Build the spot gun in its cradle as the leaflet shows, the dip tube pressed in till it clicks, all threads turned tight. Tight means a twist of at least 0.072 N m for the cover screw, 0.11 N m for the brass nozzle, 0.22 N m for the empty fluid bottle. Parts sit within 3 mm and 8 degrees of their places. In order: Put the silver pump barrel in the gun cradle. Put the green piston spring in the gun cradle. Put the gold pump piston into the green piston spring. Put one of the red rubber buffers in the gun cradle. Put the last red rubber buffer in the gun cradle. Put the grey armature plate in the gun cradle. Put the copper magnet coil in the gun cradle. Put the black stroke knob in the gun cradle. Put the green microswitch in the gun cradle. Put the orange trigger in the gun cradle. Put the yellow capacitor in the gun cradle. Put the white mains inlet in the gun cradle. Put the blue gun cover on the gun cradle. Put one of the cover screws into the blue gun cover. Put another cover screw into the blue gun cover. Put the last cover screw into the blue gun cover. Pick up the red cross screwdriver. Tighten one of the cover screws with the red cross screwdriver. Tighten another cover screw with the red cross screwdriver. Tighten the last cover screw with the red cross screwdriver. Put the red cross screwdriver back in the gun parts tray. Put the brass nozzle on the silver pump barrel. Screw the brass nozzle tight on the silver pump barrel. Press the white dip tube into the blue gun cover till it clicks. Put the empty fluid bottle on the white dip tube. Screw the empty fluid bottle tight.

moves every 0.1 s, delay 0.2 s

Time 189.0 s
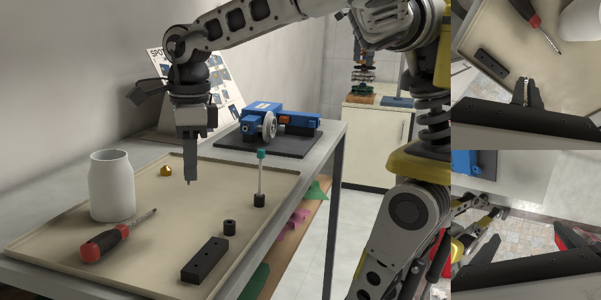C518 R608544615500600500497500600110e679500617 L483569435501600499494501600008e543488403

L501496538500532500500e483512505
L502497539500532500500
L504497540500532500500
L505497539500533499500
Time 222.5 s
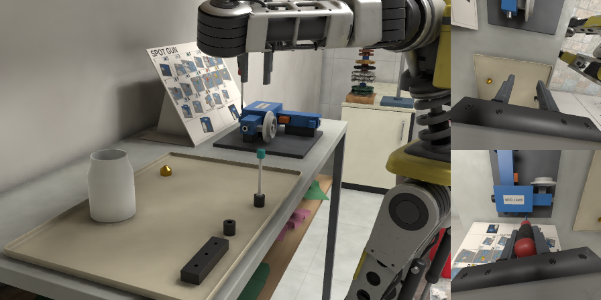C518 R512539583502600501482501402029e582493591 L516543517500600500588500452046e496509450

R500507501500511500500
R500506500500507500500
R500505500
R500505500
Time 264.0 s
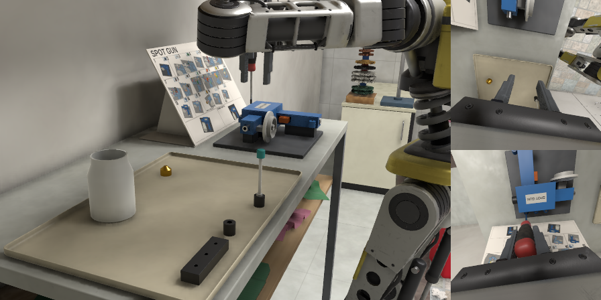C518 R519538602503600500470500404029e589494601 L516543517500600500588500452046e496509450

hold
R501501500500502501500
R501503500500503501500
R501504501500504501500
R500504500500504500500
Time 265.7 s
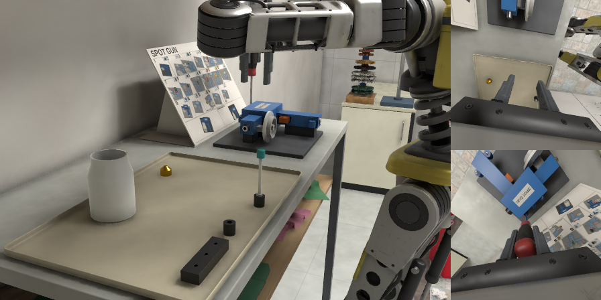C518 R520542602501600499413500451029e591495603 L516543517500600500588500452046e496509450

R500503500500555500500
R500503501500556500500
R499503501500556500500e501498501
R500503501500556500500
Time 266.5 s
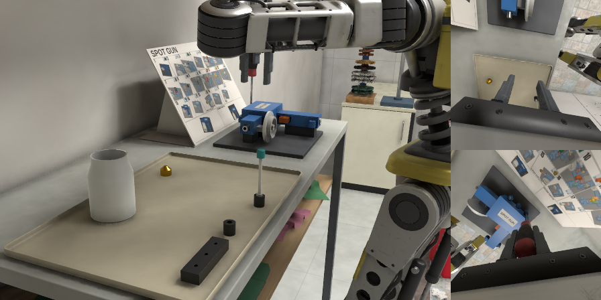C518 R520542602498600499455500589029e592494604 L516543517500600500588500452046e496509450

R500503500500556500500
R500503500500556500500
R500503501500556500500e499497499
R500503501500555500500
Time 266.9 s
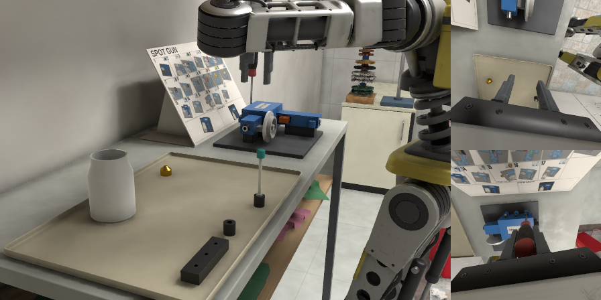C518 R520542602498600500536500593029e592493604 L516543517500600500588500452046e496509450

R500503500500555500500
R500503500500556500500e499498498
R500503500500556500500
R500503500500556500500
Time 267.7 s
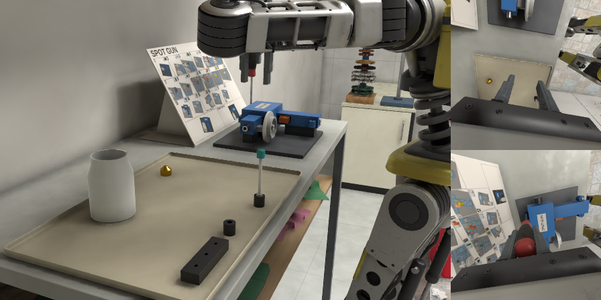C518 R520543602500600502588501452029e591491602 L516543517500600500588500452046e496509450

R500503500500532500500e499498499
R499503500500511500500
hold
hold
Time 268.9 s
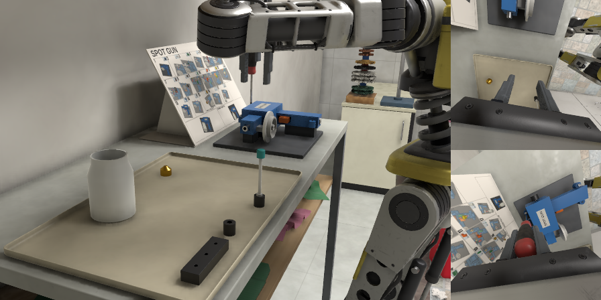C518 R520541602501600501587500452029e591490602 L516543517500600500588500452046e496509450

R500500500500442500500e502501502
R500500500500441500500
R500500500500441500500
R500500500500442500500e500502501
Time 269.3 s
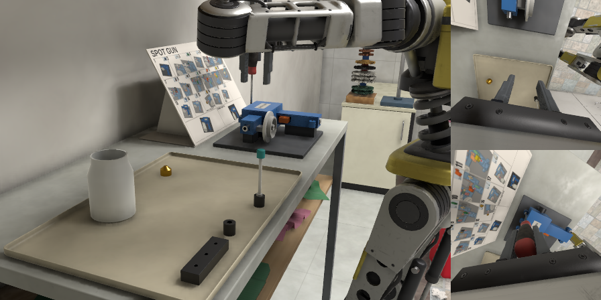C518 R520541602499600501593500537029e592491603 L516543517500600500588500452046e496509450

R500500500500442500500
R500500500500441500500
R500500500500441500500e500501500
R500500500500442501500
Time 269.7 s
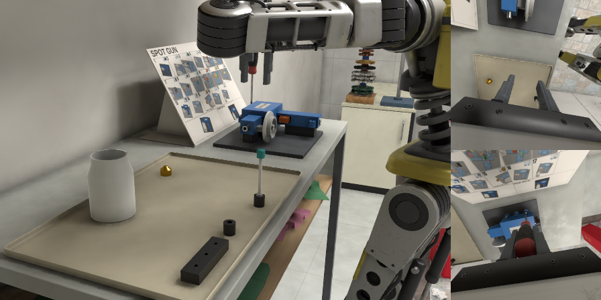C518 R520541602499600500529500596029e592492603 L516543517500600500588500452046e496509450

R500500500500442501500
R500500500501441500500
R500500500501441500500e497500498
R500500499500441500500
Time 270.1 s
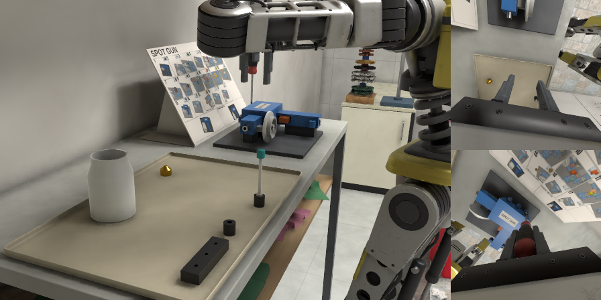C518 R520541602498600498454501589029e592494604 L516543517500600500588500452046e496509450

R500499499500441500500
R500500500500442500500e499500498
R500501500500442500500
R500502500500446500500
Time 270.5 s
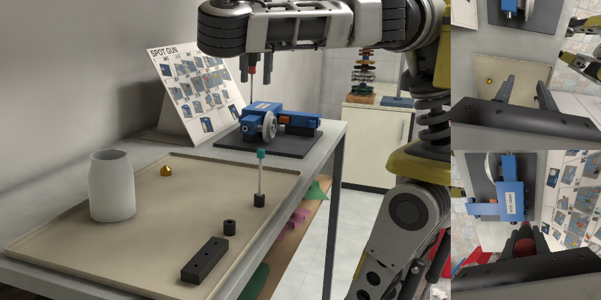C518 R520541602500600498400500508029e591495603 L516543517500600500588500452046e496509450

R500505500500469500500
R500506500500497501500
R500505500500526501500
R500503501500547500500e503498502
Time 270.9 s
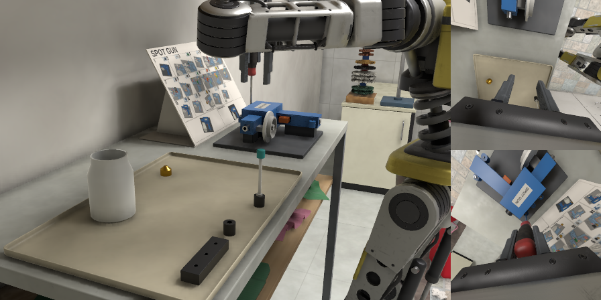C518 R520542602501600498413500451029e590496602 L516543517500600500588500452046e496509450

R500502501500556500500
R500502501500559499500
R500502500500559499500e499498500
R500502500500558499500
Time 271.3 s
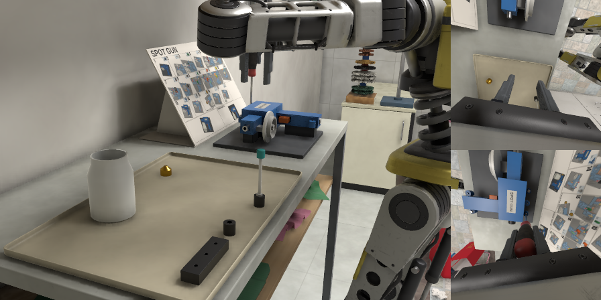C518 R520543602499600498402500518029e592495604 L516543517500600500588500452046e496509450

R500502500500558499500
R500502501500559499500e502498500
R500502500500559499500
R501502500500559500500
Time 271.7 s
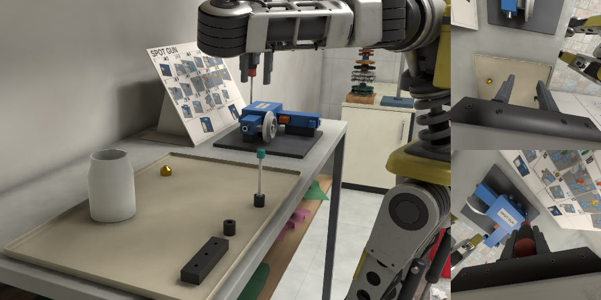C518 R519543602498600499442500581029e592495604 L516543517500600500588500452046e496509450

R501502500500558500500e500496500
R500502501499558500500
R500502500499558499500
R500502500499558499500
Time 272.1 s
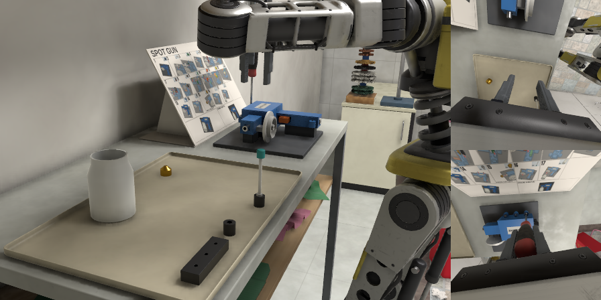C518 R520543602498600501537500593029e593493604 L516543517500600500588500452046e496509450

R500502500500558500500e499496498
R500502499500559500500
R500502499500559500500
R500502500499558500500
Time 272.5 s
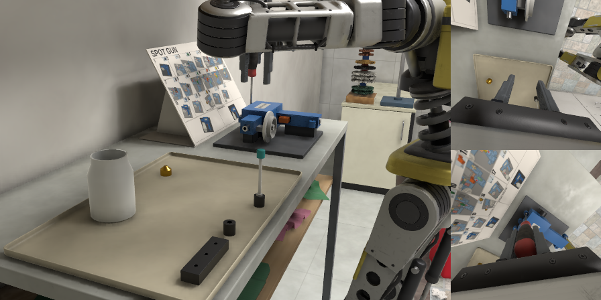C518 R520543602499600502595500530029e592492603 L516543517500600500588500452046e496509450

R500502500499558500500e499497498
R500502500500558500500
R500502499500558500500
R500502500500554500500
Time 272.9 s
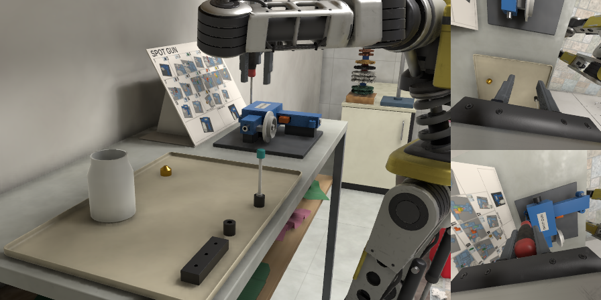C518 R520543602501600501584500445029e591491602 L516543517500600500588500452046e496509450

R500502500500533500500
R499502500500512500500
hold
hold
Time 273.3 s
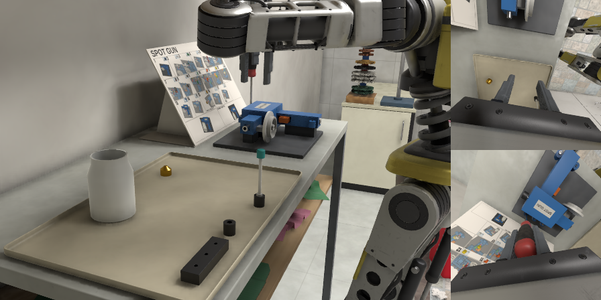C518 R520543602502600501536500407029e591491602 L516543517500600500588500452046e496509450

R500498500
R500494500500495500500e502495499
R500493500500475500500e501495499
R500496500500453500500e501498500
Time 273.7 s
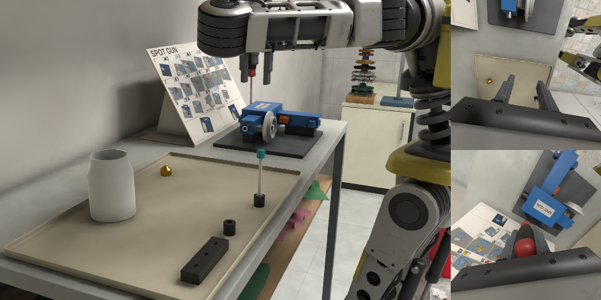C518 R520543602502600501536500407029e591491601 L516543517500600500588500452046e496509450

R500499500500443500500e501502502
R500500500500442500500
R500500500500442500500e501501502
R500500500500441500500
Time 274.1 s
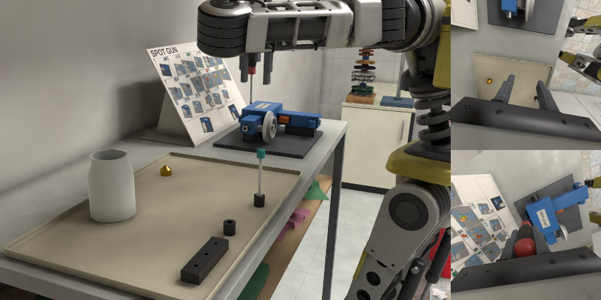C518 R520541602501600502587500451029e591490602 L516543517500600500588500452046e496509450

R500499500500441500500
R500500500500442500500
R500500500500442500500e502501502
R500501500500441500500
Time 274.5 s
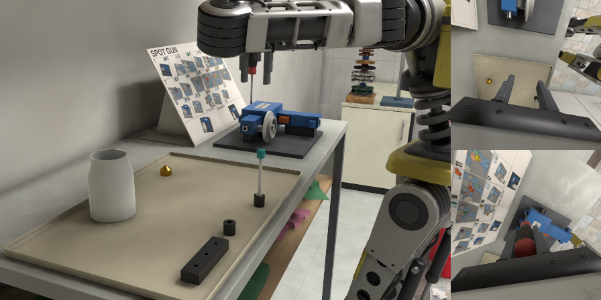C518 R520541602499600502593500537029e592492603 L516543517500600500588500452046e496509450

R499500500500441500500
R500500500500442500500e499500500
R500499500500442500500
R500499500501441500500
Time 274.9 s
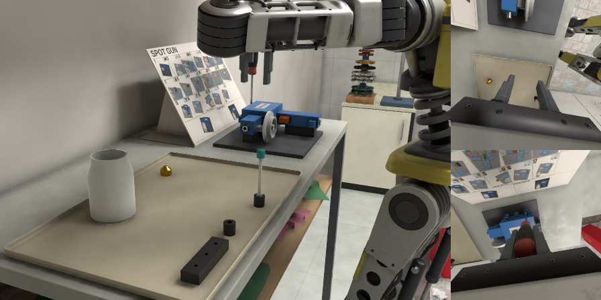C518 R519541602498600500529501596029e592493604 L516543517500600500588500452046e496509450

R500500499501441500500
R500500499500441500500e499501499
R500500500500441500500
R500500500500442500500
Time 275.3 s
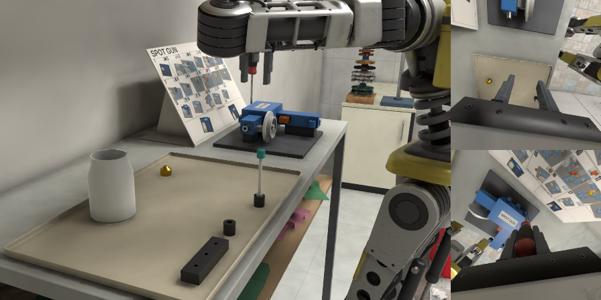C518 R520541602499600499444500583029e592494604 L516543517500600500588500452046e496509450

R500501500500442500500
R500500500500441500500e498500498
R501500500500441500500
R500502500500446501500
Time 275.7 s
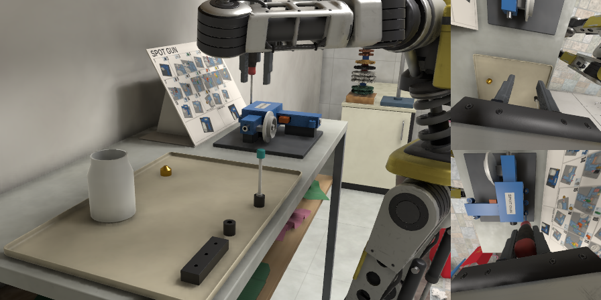C518 R519541602500600498400500508029e591495603 L516543517500600500588500452046e496509450

R500505500500469501500
R500506500500497500500
R500505500500526500500e500499501
R500504500500548500500e501498502
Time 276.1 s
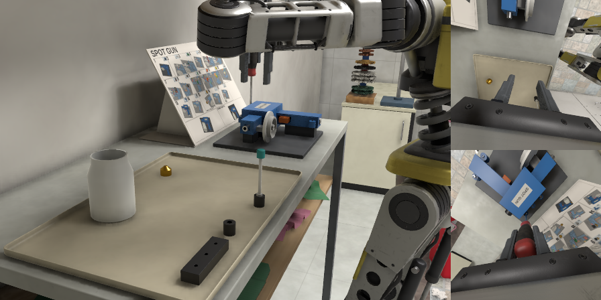C518 R520543602501600498413500450029e591496603 L516543517500600500588500452046e496509450

R500503501500557500500e501498502
R500503501500558500500
R500503501500559500500
R499503501500559499500
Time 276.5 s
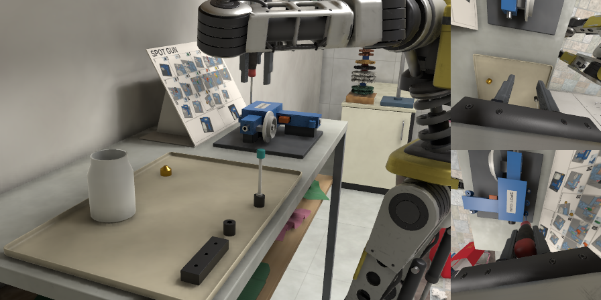C518 R520543602499600498402500518029e592495603 L516543517500600500588500452046e496509450

R499503501500559499500e500498499
R500503500500559500500
R501503500500559500500
R500503501499559500500e499497500
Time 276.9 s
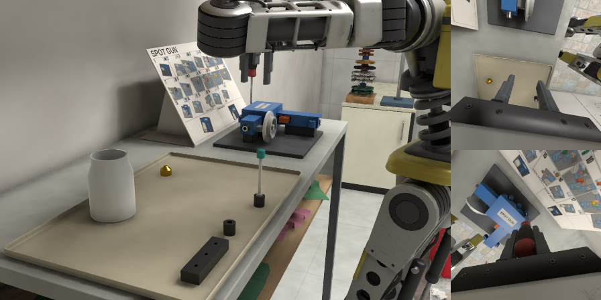C518 R519543602498600499451500587029e592495604 L516543517500600500588500452046e496509450

R500503501499559500500
R500503500500558499500
R500503500500558499500
R500503500499559500500e499497499
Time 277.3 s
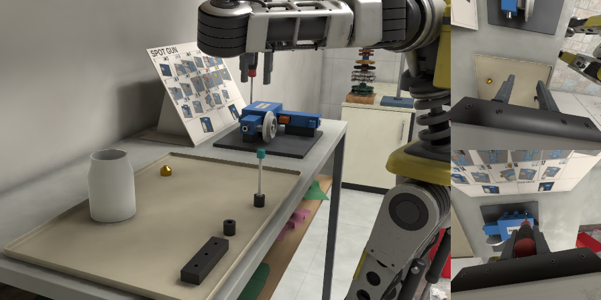C518 R520543602498600501537500593029e593494604 L516543517500600500588500452046e496509450

R501503500500559500500
R500503500500559500500
R500503500500559500500
R500503500499559500500e497496497
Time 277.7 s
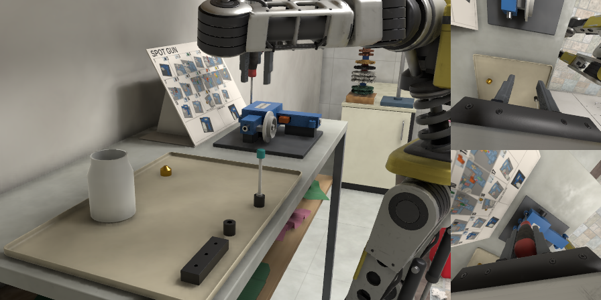C518 R520543602499600502595500531029e592493603 L516543517500600500588500452046e496509450

R500503500499559500500
R500503500500558500500
R500503499500558500500
R500503500500555500500
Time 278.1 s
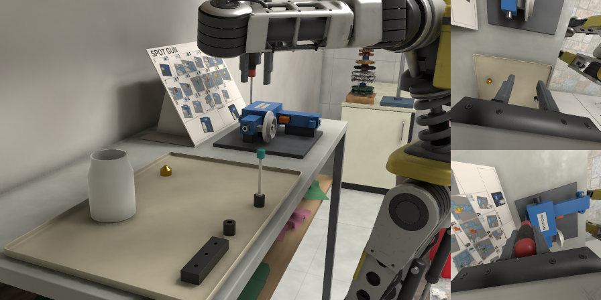C518 R520543602501600501584500446029e591492602 L516543517500600500588500452046e496509450

R499503500500535500500
hold
hold
R500503500
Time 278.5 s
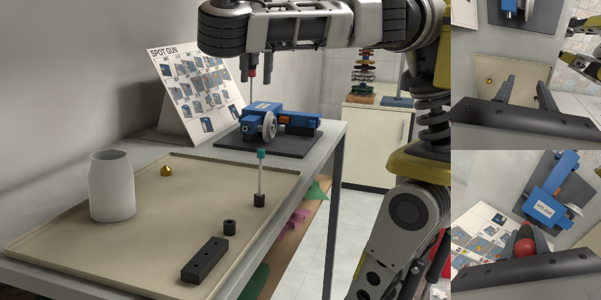C518 R520543602502600501536500407029e591492602 L516543517500600500588500452046e496509450

hold
hold
R500498500e499495499
R500494500500497500500
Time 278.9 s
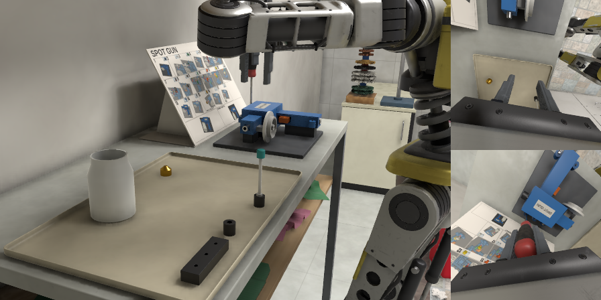C518 R520543602502600501536500407029e591492602 L516543517500600500588500452046e496509450

R500493500500476500500
R500497500500453500500
R500499501500443500500
R500500501500442500500e501501502
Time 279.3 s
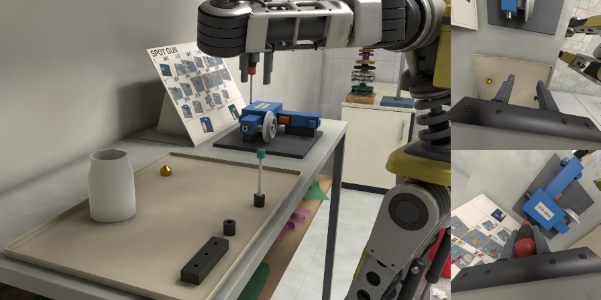C518 R520541602501600501558500419029e591490601 L516543517500600500588500452046e496509450

R500500500500442500500
R500500500500442500500
R500500500500441500500e501501502
R499500500500441500500
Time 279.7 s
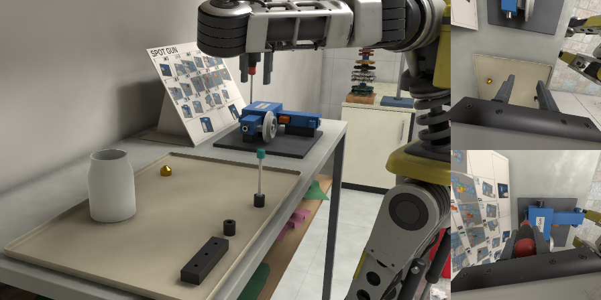C518 R520541602500600502600500494029e592492602 L516543517500600500588500452046e496509450

R499500500500442500500
R500500500500442500500e501501501
R500500500500441500500
R500499499501441500500
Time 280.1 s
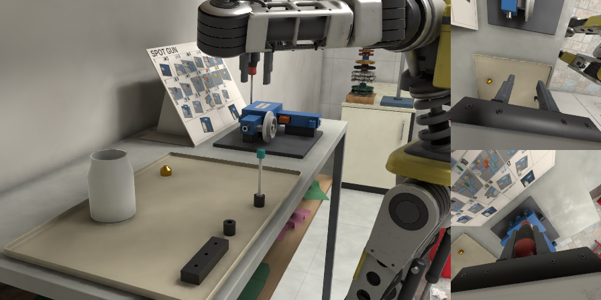C518 R519542602499600501568500574029e592493603 L516543517500600500588500452046e496509450

R500500499501441500500
R500500500500442500500e500500500
R500500500500442500500
R500500500500441500500
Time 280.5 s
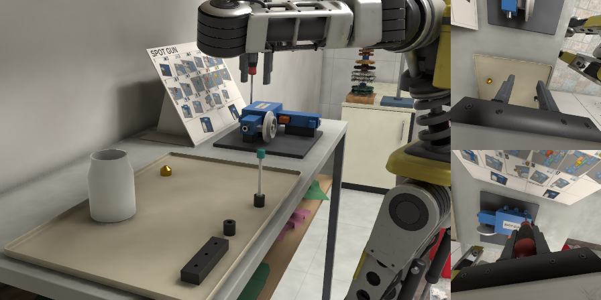C518 R519541602498600500485500599029e592494604 L516543517500600500588500452046e496509450

R500500500500441500500
R500500499500442500500e498500498
R500500499500441500500
R500499500500441501500
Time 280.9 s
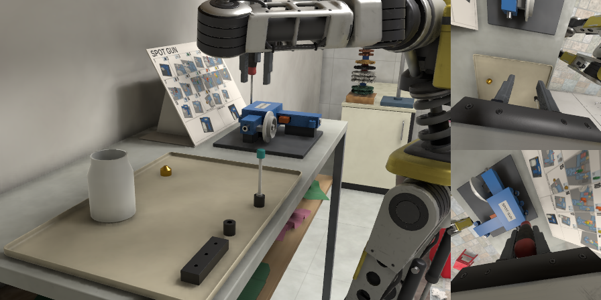C518 R519541602499600498414500550029e592495604 L516543517500600500588500452046e496509450

R500501500500442501500e499501500
R501502501501446500500
R501505500501469500500
R500506500500497500500
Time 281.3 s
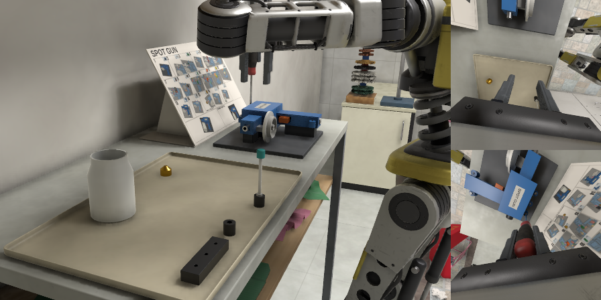C518 R520542602500600498406499465029e591495603 L516543517500600500588500452046e496509450

R500505501499526500500
R500504500500548500500e502500502
R499503500500557500500e503499502
R499503500500558500500
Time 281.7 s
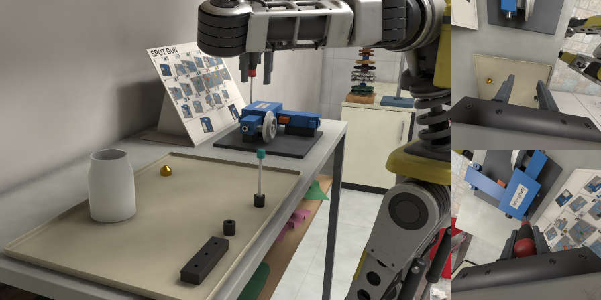C518 R520543602500600498403499475029e591497603 L516543517500600500588500452046e496509450

R499503501500558500500e503499502
R500503501500559500500
R500503501500559500500
R500503501500559500500e501497501
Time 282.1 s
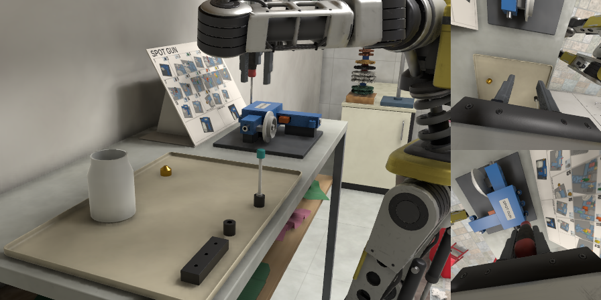C518 R520543602498600498418500558029e592496604 L516543517500600500588500452046e496509450

R500503501500559500500
R500503501500559499500
R500503501499559499500
R500503501500559500500e500497499
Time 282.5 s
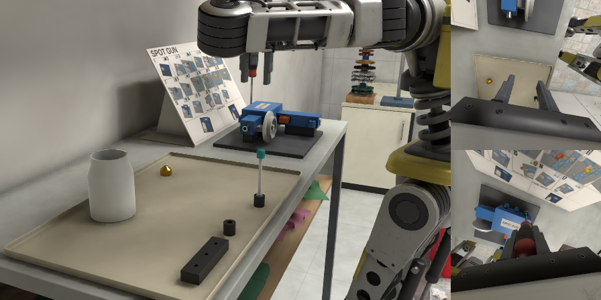C518 R520543602497600500493500600029e593495604 L516543517500600500588500452046e496509450

R500503500500559500500
R500503500500559500500
R500503500500559500500e500498499
R500503500499559500500
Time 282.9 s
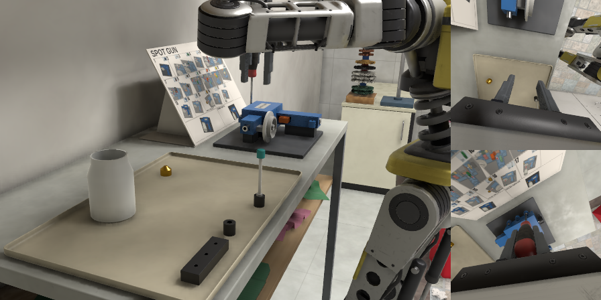C518 R520543602498600502573500568029e592494604 L516543517500600500588500452046e496509450

R500503500499559500500
R500503500500559500500e499498498
R500503500500558500500
R500503500500558500500
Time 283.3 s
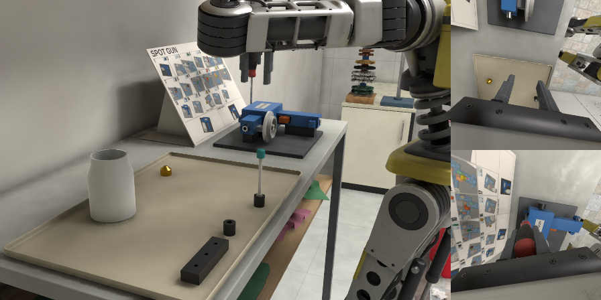C518 R520543602500600502599500487029e592493603 L516543517500600500588500452046e496509450

R500503500499559500500e498497498
R500503500500555500500
R500503500500535500500
hold
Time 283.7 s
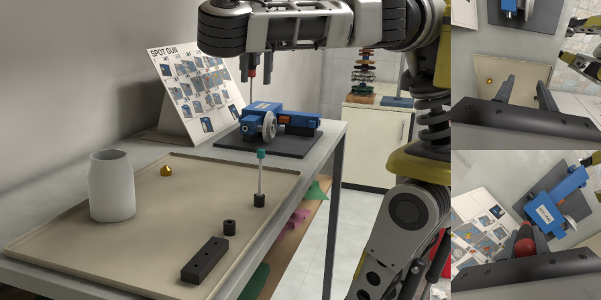C518 R520543602501600501554500416029e591492602 L516543517500600500588500452046e496509450

hold
R499503500
hold
R499502500
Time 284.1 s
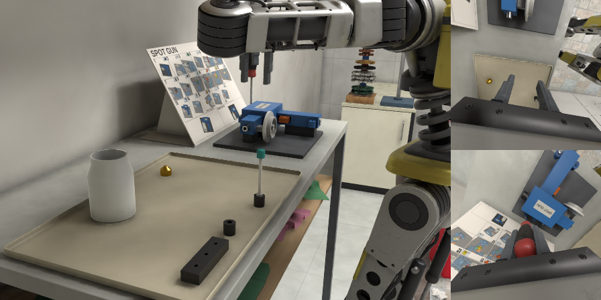C518 R520543602501600501536500407029e591491602 L516543517500600500588500452046e496509450

R500498500
R500494500500497500500
R500493500500476500500
R500496500500453500500
